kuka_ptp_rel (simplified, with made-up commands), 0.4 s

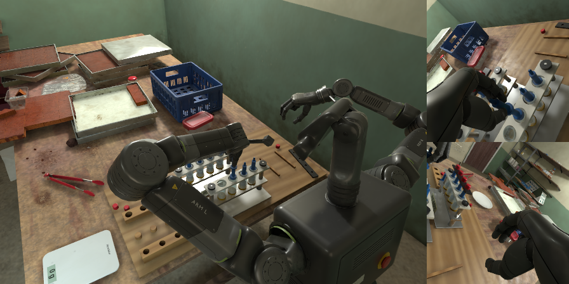R joints 137 81 -109 109 122 -50 -26, 501 -294 271, 23 25 -94, 63 70 34, 35, tips 15 21 125, 23 72 125, 6 72 125, -10 40 66, -21 39 60. L joints 148 34 -115 126 84 -49 67, 437 29 243, 4 -4 -100, -85 53 -6, 6, tips 16 -36 124, 24 -57 125, 6 -57 124, -10 -43 56, -22 -42 51. Torso joints 150. Base. Camera -122 467 886, 66 -42 -62, -53 -85 1

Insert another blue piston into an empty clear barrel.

R: PTP_REL {A1 0.03, A2 -0.08, A3 0.03, A4 -0.08, A5 0.03, A6 -0.04, A7 0.01}
R: GRIP(35.5)
L: PTP_REL {A1 -2.57, A2 -0.84, A3 -2.69, A4 2.10, A5 -7.43, A6 1.62, A7 5.54}
L: GRIP(0.0)
L: SET_thumb({thumb_x -0.9, thumb_y 5.8, thumb_z 2.0})
L: SET_index({index_x 0.3, index_y -1.7, index_z 0.0})
L: SET_middle({middle_x -0.5, middle_y -2.1, middle_z 0.4})
